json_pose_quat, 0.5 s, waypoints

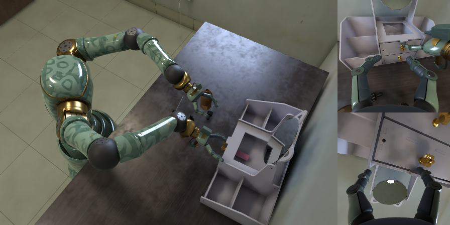R 571 -354 127, 74 -57 -35, 46 82 -35, 72, tips 0 -42 97, 0 41 97. L 564 -219 154, 55 -77 -31, -81 -58 0, 40, tips 0 26 96, 0 -25 97. Camera 396 -621 918, 3 48 -87, 98 -18 -6
{"right": {"position": [0.571, -0.354, 0.127], "rotation": [0.495, 0.113, 0.815, -0.281], "gripper": 0.072, "thumb": [0.000, -0.042, 0.097], "index": [0.000, 0.041, 0.097]}, "left": {"position": [0.564, -0.219, 0.154], "rotation": [0.269, 0.719, -0.369, 0.524], "gripper": 0.040, "thumb": [0.000, 0.026, 0.096], "index": [0.000, -0.025, 0.097]}}

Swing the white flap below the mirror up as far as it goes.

{"right": {"position": [0.574, -0.353, 0.131], "rotation": [0.521, 0.179, 0.811, -0.196], "index": [0.000, 0.042, 0.097]}, "left": {"thumb": [0.000, 0.025, 0.096]}}
